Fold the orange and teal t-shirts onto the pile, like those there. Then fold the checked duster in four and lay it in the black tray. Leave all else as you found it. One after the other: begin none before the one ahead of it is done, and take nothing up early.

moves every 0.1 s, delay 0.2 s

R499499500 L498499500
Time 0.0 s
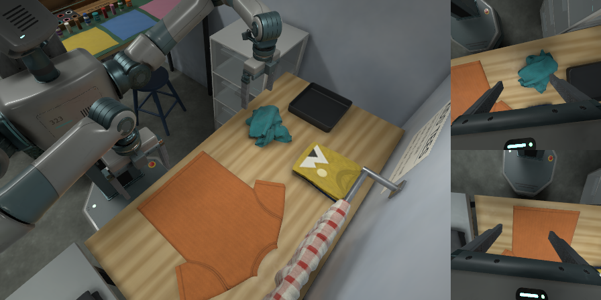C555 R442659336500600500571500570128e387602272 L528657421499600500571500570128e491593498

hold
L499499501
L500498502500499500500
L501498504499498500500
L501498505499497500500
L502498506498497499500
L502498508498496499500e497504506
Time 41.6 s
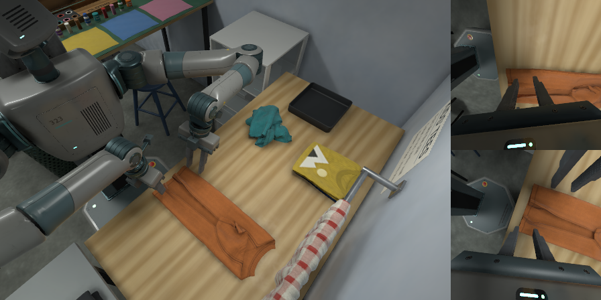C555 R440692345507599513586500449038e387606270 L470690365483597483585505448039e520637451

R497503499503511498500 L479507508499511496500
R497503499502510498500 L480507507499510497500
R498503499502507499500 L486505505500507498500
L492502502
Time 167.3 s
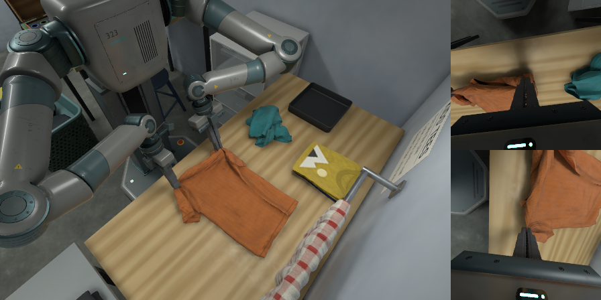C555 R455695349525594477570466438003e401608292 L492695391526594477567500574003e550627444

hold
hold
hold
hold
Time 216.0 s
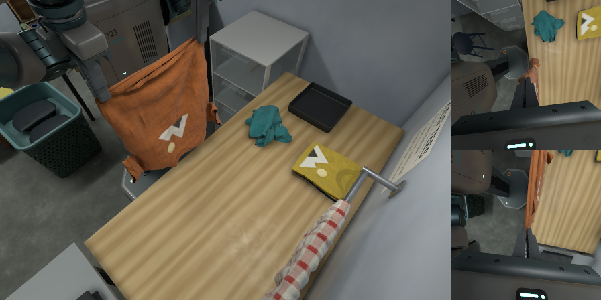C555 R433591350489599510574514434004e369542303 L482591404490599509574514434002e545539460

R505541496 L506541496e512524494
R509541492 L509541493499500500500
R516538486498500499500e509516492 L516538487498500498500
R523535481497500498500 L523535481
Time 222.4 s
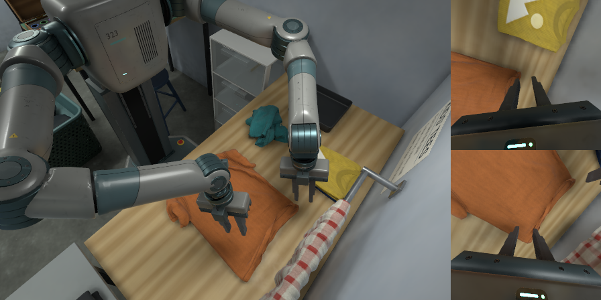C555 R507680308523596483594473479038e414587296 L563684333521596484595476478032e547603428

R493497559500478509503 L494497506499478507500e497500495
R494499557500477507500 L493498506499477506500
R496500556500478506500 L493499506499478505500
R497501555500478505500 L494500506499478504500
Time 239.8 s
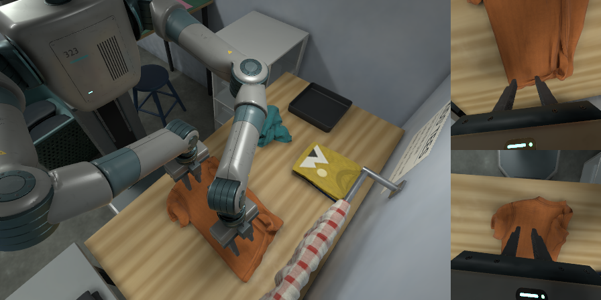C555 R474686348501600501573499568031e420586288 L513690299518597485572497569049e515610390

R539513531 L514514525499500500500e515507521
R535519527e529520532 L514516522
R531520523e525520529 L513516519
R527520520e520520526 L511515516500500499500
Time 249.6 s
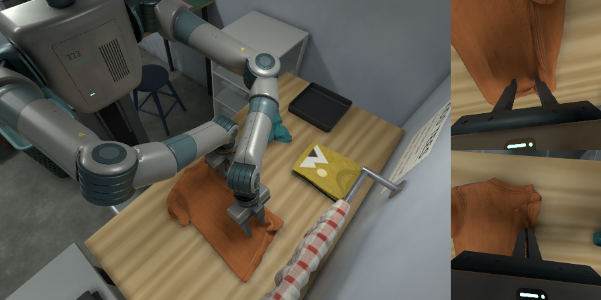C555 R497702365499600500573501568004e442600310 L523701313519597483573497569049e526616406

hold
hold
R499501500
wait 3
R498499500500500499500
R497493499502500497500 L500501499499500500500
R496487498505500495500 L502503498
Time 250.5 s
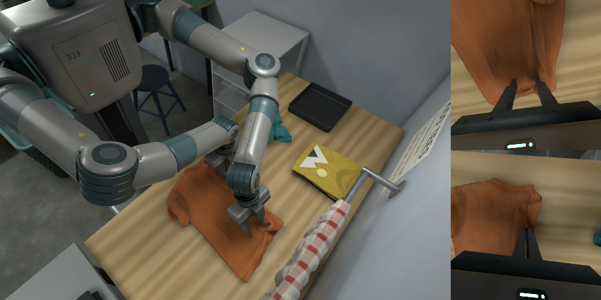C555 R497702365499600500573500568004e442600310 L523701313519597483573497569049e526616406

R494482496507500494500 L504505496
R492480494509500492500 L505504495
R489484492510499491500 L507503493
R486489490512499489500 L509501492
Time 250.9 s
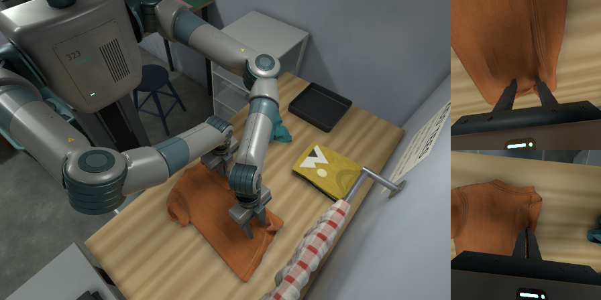C555 R496698364505600505573493568004e439599305 L525702312519597482573498569049e526617406

R483494488514500488500 L512500489
R480496485516500487500 L515499487
R477498484516500487500 L517499485
R477499484516500486500 L517498485
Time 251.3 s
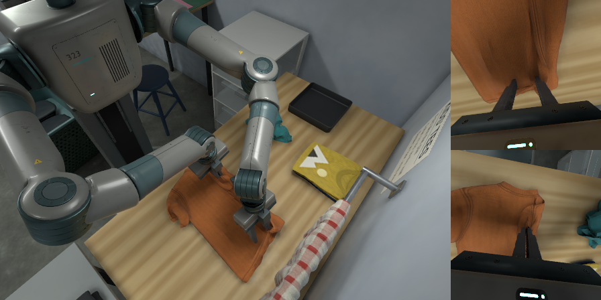C555 R492695360518596519570473566004e426599292 L528703309519597482573498569049e524618404

R478502486515500487500 L517498485499500499500
R481505487514500488500 L516498486498500498500
R484509489512500489500 L515498488
R486511491511500491500e458523487 L514498490498500498500
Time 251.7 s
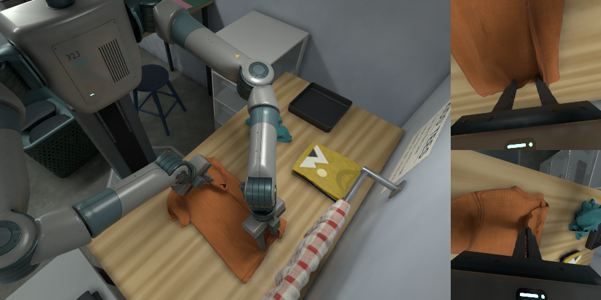C555 R484695354533587537564451559004e404608278 L534703303519597482573498569049e521618400

R488512492510500492500e466518491 L512498491
R490511493508500493500e472516494 L510499492499500498500
R494508496505500495500 L506498495
hold
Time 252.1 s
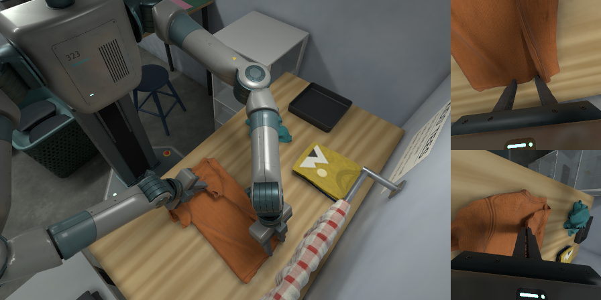C555 R479699351542577547557437552004e388616273 L539702299521596481573498569049e518619396

R499500501
L501499502
hold
hold
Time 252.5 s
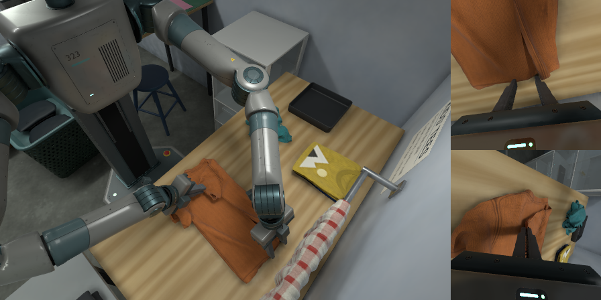C555 R478700350545574550555433550004e383619272 L540702298522596480573497569049e517619395

hold
R500499503
R500499504
hold
hold
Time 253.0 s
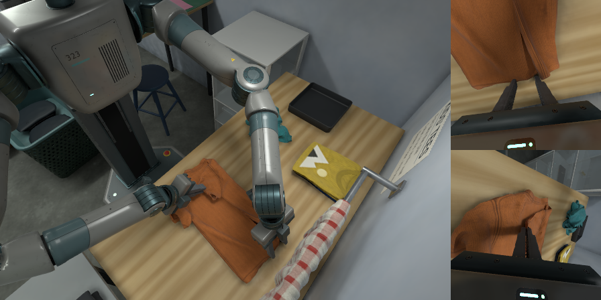C555 R478700350545574550555433550004e383619272 L540702298522596480573497569049e517619395

hold
R499498501500500500525
R499496501
R499495500
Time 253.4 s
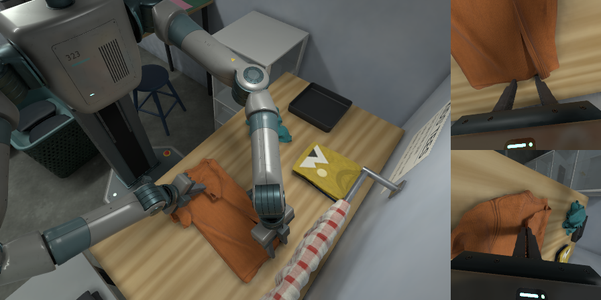C555 R478700350545574550555433550006e383619272 L540702298522596480573497569049e517619395

R499495500
hold
R498497500 L500497501500500500494
R493497495499500502500 L499489501
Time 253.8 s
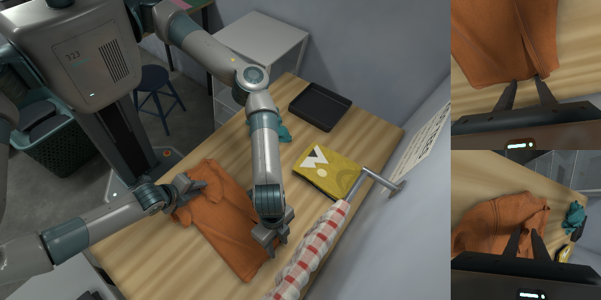C555 R478699350545574550555433550029e383618272 L540702298522596480573497569049e517619395

R488495488497500503500 L497480501499500500495e503489499
R484493483495500505500 L495475500e504484501
R482491482493500506500 L491477499499500500496e502487499
R482488483491500509500 L484482496501500500500
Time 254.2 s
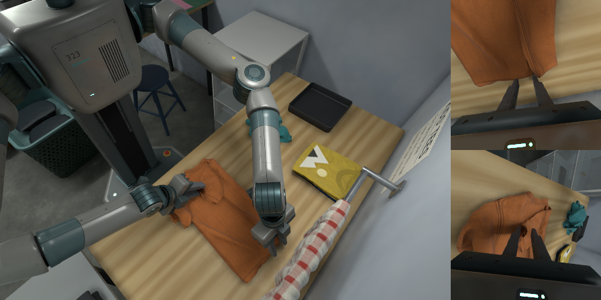C555 R476698347543576548557435551029e381617271 L540698298522595480573498569038e517617395

R482484482488500511500 L477486492502500501497
R483481482486500513500 L467489487502500503500
R482480482484500514500 L461492485503500503500
R481484482483500514500 L458494483503500503500
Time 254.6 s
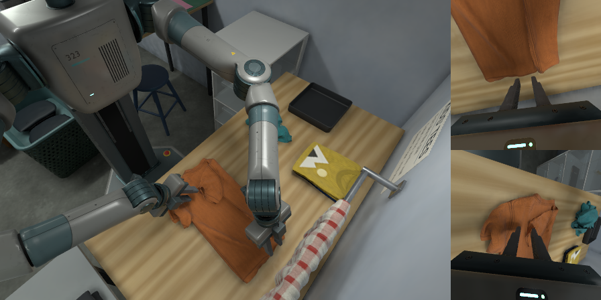C555 R469694341535585539563448557029e380608269 L534693296522596481573497569031e517613394

R480489481483500514503e524464507 L460497483503500503497
R479497480484500514500 L465500485502500503500
R480503480485500513500 L470504486502500503500
R481509482487500512500 L474507489
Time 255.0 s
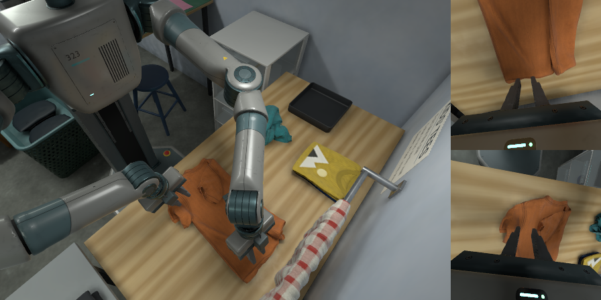C555 R463689334520596522570471565032e386596270 L520691290518597484573498569028e510612386

R483510484488500511500 L477509490501500502500
R485512486489500510500 L481509491501500502500
R487511488491499508500 L485508493
R491508492494499505500 L490505496
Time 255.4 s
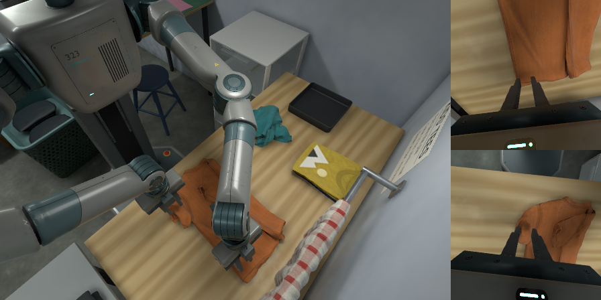C555 R456692328506600507573491568032e393590273 L511694285515598486573498569028e503614380

hold
L498499501500500500500
hold
hold
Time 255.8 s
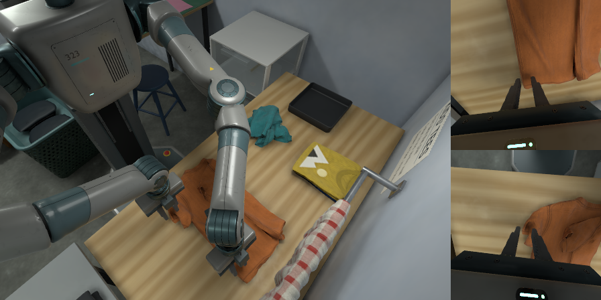C555 R454695324500600501573500569032e396590274 L508696283514598487573499569028e499616377

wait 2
R501508501 L501507501
R501517501499501500500 L501515501
R501524500 L502521501
R501523500 L502521500
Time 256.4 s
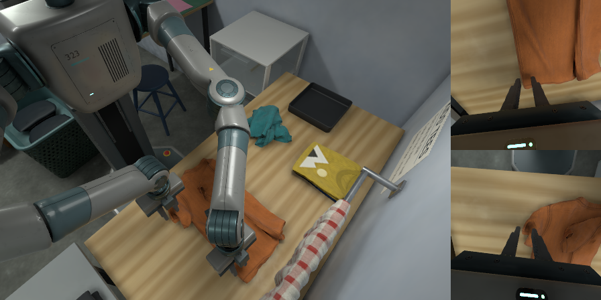C555 R454696324500600500573500569032e397590274 L509697283514598487573499569028e498616377

R502515500 L502514501
R501507501
hold
hold
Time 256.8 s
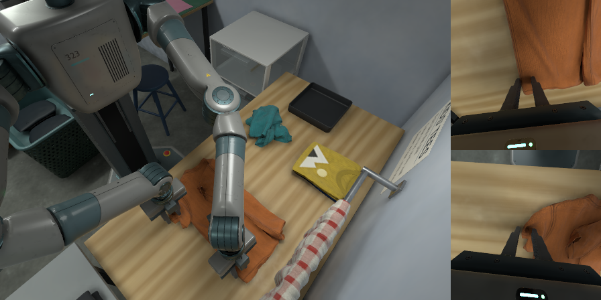C555 R454703324500600500573500568032e398596275 L509704283514598487573499569028e495620376

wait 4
R500499501
hold
hold
R500500501 L499499501
R500501501 L500501501
L500502501
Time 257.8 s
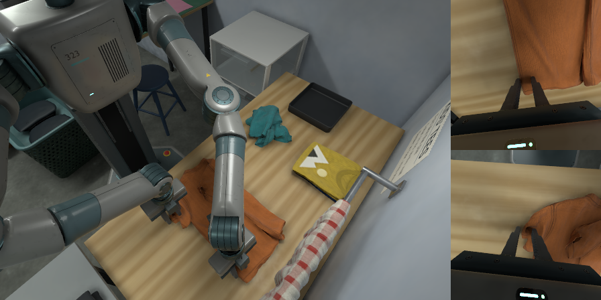C555 R454704324500600500573500568032e398596275 L509704283514598487573499569028e495621376

L500503502
R500501501 L500502502
L500503502
hold
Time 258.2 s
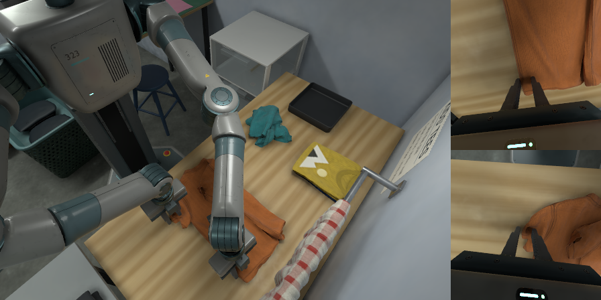C555 R454704324500600500573500568032e398596275 L509704283514598487573499569028e494621375

R500501501 L500502502
hold
L500502502500500500500
R500501501
R501501502 L501502503
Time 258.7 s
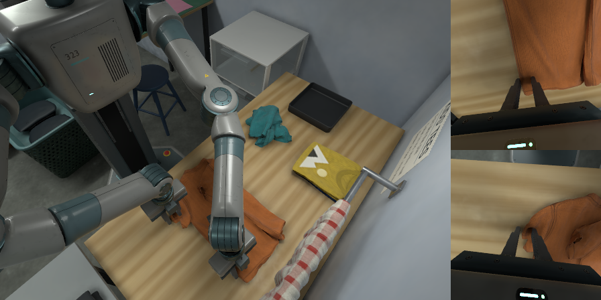C555 R454704324500600500573500568032e398597275 L509705283514598487573499569028e494621375

R502501503500500500496 L501502503500500500496
R502501503 L502502504
R502501503500500500496 L502502504500500500490
R502501503 L503502505500500500490
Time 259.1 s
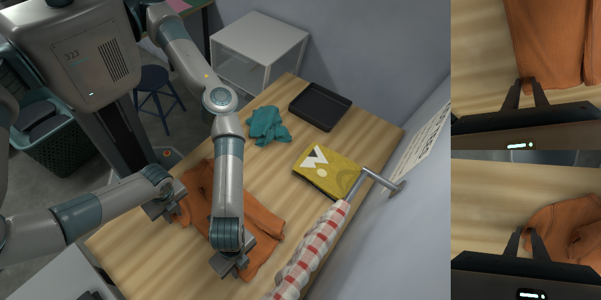C555 R455704324500600500573500568027e399597275 L509705283514598487573498569028e494621375

R502501504500500501495
R502501504 L502502504500500500497
R502502504500500501496 L502502504500500500495
R502502504 L502503504
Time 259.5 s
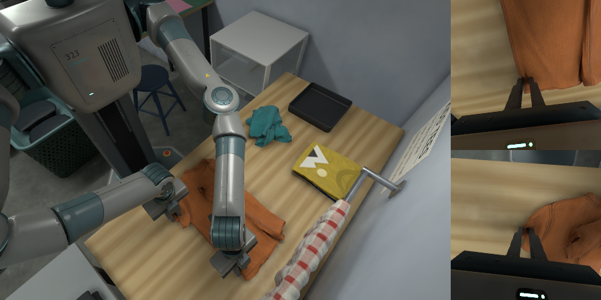C555 R456704325500600500573500568018e399597275 L510705283514598487573498569015e495621376

R502501504500500500496 L502502505500500500497
R502501504 L503502505
R502501503500500500495 L503503505500500500495
R501502503500500500495 L502503504500500500495
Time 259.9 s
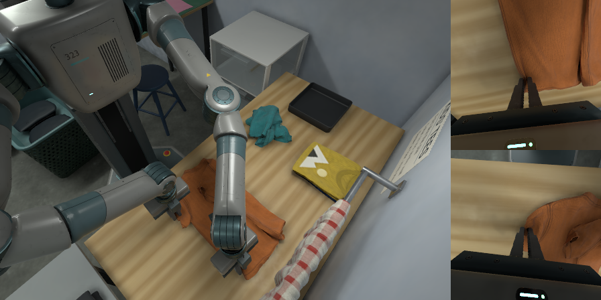C555 R456704326500600500573500568010e401597276 L511704284514598487573498569010e496621376

hold
L501502503
R500501502
L501503503
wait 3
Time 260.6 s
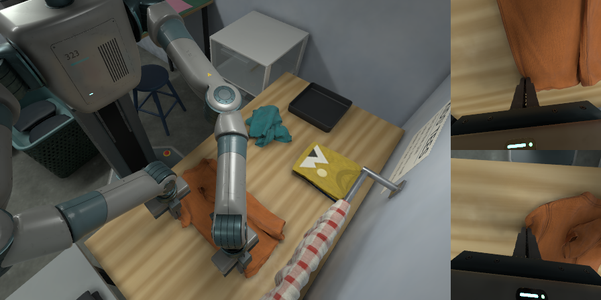C555 R457704326500600500573500568003e401597276 L511704284514598487573499569003e496621377

R500502501
L501502504
hold
R500501502 L501503503
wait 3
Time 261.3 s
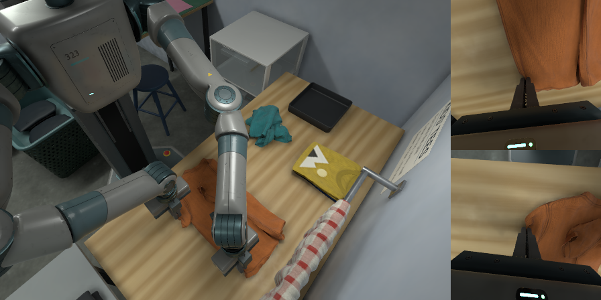C555 R457704326500600500573500568003e401597276 L511704284514598487573498569003e497621377

hold
R500502501 L501502503
hold
L501503503
R500501501
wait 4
L501502503
R500502501
L501503503
hold
hold
R500501501
hold
hold
R500502501
hold
L501502503
hold
R500501501 L501503503
hold
hold
hold
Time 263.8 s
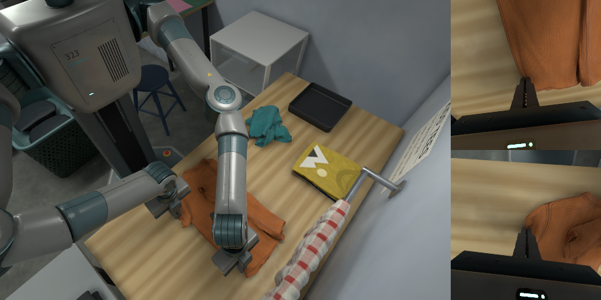C555 R457704326500600500573500568003e401598276 L511704284514598487573499569003e497621377

R500502501
hold
hold
hold
R500501501
hold
hold
R500502501
hold
hold
hold
R500501501
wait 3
R500492503498499502500 L501500503498500501500
R501483504496499503500 L501497503497500502500
R504475507495499504500 L501493503495500503500
R505472509495500504500 L501491504494500503500
R506470511494500505500 L502488504493500503500
R507471513494500505500 L502488504493500503500
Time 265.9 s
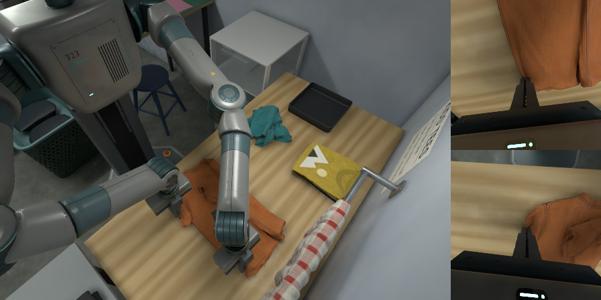C555 R457700327498600497573504568003e404594277 L512704285512598484573502569003e500621379

R510472516493500506500 L503488505492500504500
R513474520492500507500 L505488507491499505500
R519475526491500508500 L510488511489499506500
R523477532490500509500e552484546 L513488514488499507500
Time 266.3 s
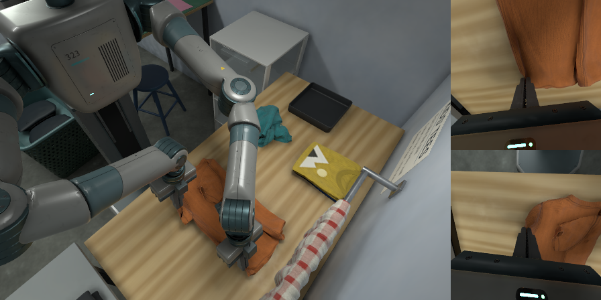C555 R460690331492599490572513568003e412587283 L512700285509597476572510568003e508621386

R525484535490499509500 L514491517488500507500
R526493537490499509500 L513494516488500508500
R526504536490500509500 L513497515488499507500e520514536
R525512535490500508500 L512501513488499507500e516515533
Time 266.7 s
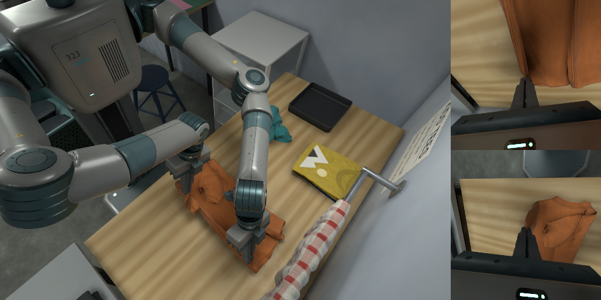C555 R467683340482596479570528566003e429581297 L516697289502593464570524567003e518624399

R522517532491500508500 L510504512489499506500
R520520529491500507500 L509504510490499506500
R517520524491500506500 L507504508491499506500
R515520521492500506500 L506504507492500505500
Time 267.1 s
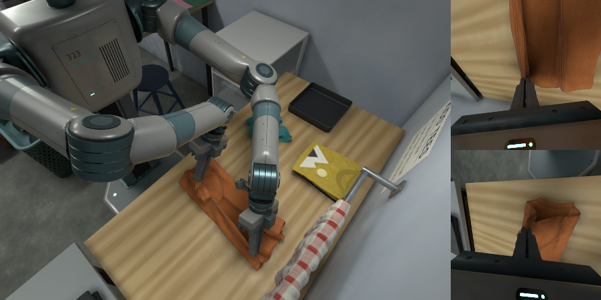C555 R477686352471590468566543562003e446586317 L521697294495587451567539563003e525628412

R512519518493499506500 L505505506493500505500
R511518515493500505500e515533539 L504506506494500504500
R509518513493499505500e510538533 L504506505494499504500
R507517511494500504500 L503505504495499503500
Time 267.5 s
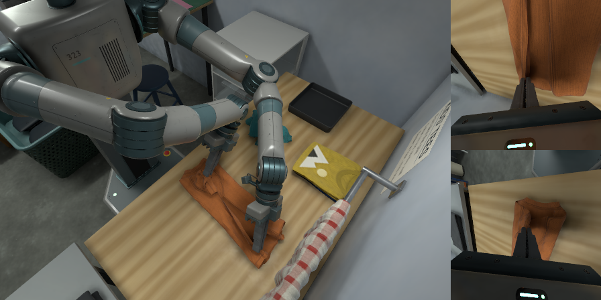C555 R483693360464584460562554557003e455595333 L524699297489581443564550559003e528633420

R504512508 L501504503
R501505503498500501500 L500500501498500501500
R499501501 L499499500
hold
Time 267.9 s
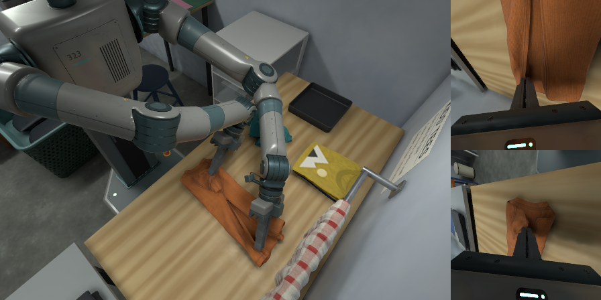C555 R486699364459579454558562553003e458606344 L525701298486577438561556556003e528637424

hold
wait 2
R498499499 L498499500
L497499499
hold
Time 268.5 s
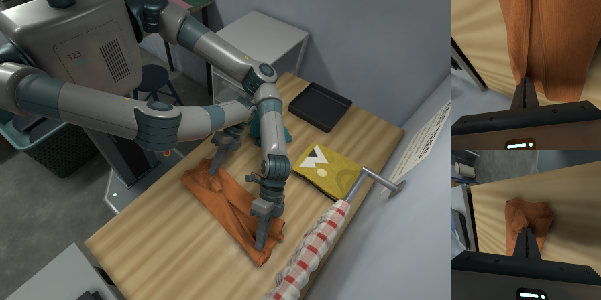C555 R486699364459578453558562552003e459606345 L525701298486577438561557556003e528638425

R498500500
hold
hold
R495494496502500499500 L498498499500500499500e497495495
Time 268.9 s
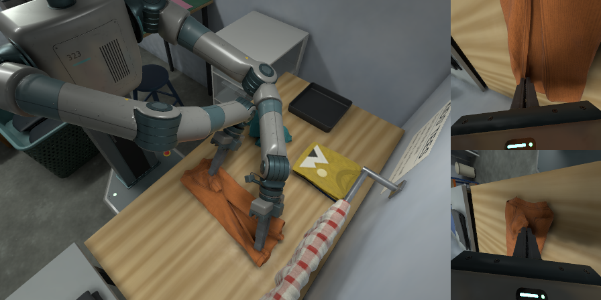C555 R486699364459578453558562553003e459606344 L525701298486577438561556556003e528638424

R492489491504500497500 L497496498501500499500e496494493
R489484486505500496500 L496494497502500498500
R487484484506500495500 L495495496502500498500
R486483482506501495500 L495494495502500498500
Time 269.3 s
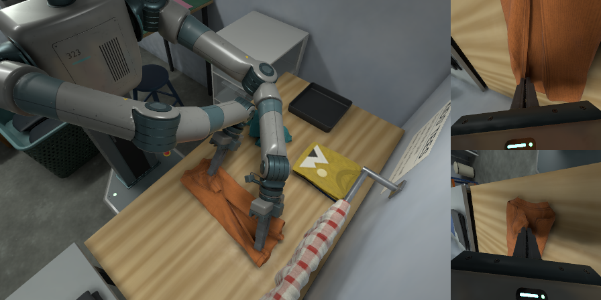C555 R485698363460580455559560554003e458604341 L525701298486577438561556556003e527636424

R484483479507501495500 L495494495502500498500
R479483474507501495500 L494493495503500497500
R475483470507501495500 L494494494504500497500
R475485469507500494500 L493494494504500497500
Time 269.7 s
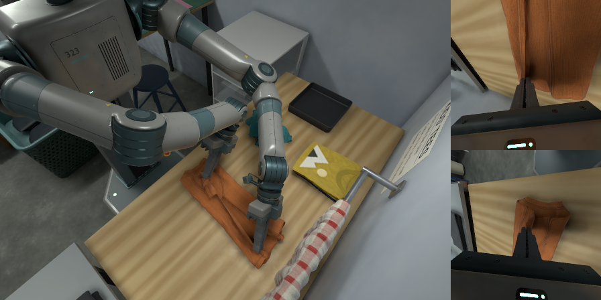C555 R481693357465585460563552557003e453596328 L524699296488579440562553557003e527635421

R479489475506500495500 L494496495504500498500
R492498492502500499500 L498498499501500500500
R506506510496500504500 L502500504498500501500
R516513523493500507500 L505503507495500502500
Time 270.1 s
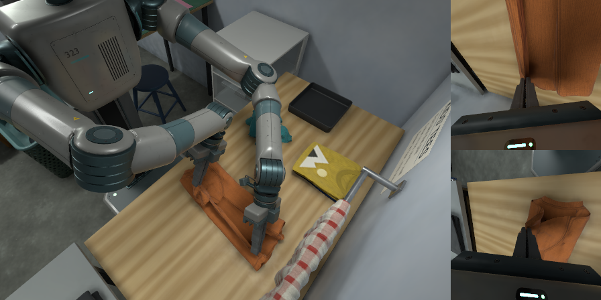C555 R473688347472590468566543561003e443590311 L522698294490582444564549560003e526632417

R518516526491500508500 L506504509495499503500
R515517522492500507500 L504504507496500503500
R512516517492500506500 L502504505497500502500
R509516513493500505500 L502503504497500502500
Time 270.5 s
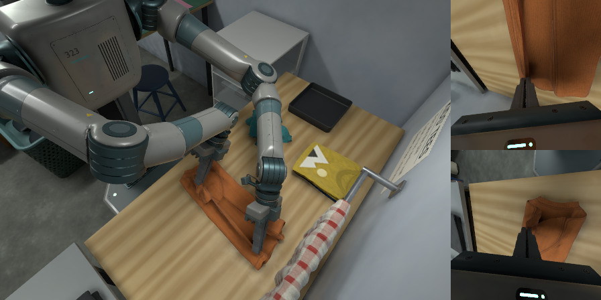C555 R477691351466586463563550559003e449594320 L523699296489580441563552558003e527634420

R507514511494500504500 L502503504
R504510508
R501504504498500501500
hold
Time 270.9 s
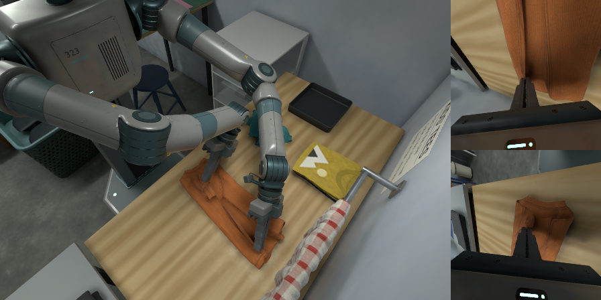C555 R481697357459580456559560554003e455602334 L524700297486577438561556556003e527637423

hold
hold
R499498500500499500525 L499498500500500500525
R499497500 L499496500
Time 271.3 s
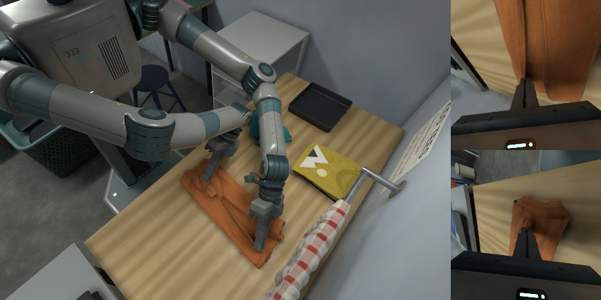C555 R481698358459579454559561553003e456604337 L525701298486577438561556556003e527637424

R499496500 L499495500
R499496500 L498495500
hold
R500498502 L500498501
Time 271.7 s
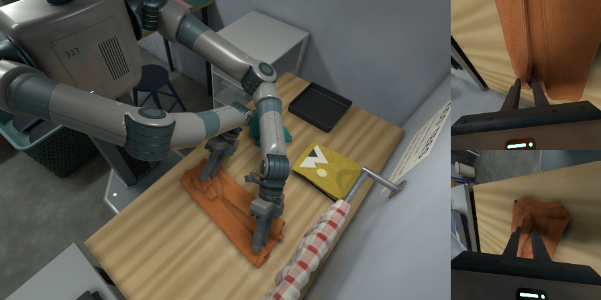C555 R481698358459579454558562553028e456603337 L525700298486577438561556556028e527637424

R506497508 L506499508
R512496516 L512500515
R515494519500500499500 L516500520
R513493517500501498500 L516498521500501499500
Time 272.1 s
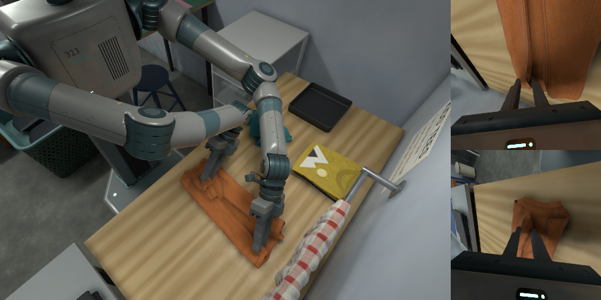C555 R482697358459579454558561553028e456603337 L525699298486577438561556556028e528636424

R506489510502503494500 L514493521501504497500e509491514
R500484503503506490500 L511488522503507493500e510486513
R495478499504508487500 L507479524504510491500e513479514
R493474498505510485500 L503472528506511489500e513477515
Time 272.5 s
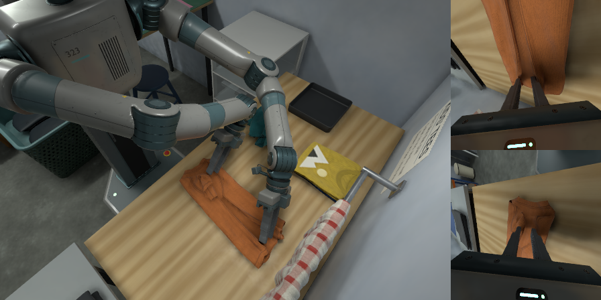C555 R487695364460580455560560553028e458603343 L531699305486577438562555555028e530636431

R492473498506511484500 L501467531506512488500e514473517
R491475498506512484500 L498467533506513488500
R489479497506514485500 L496472535506515488500
R487484496506516486500e480481464 L494476536506517489500
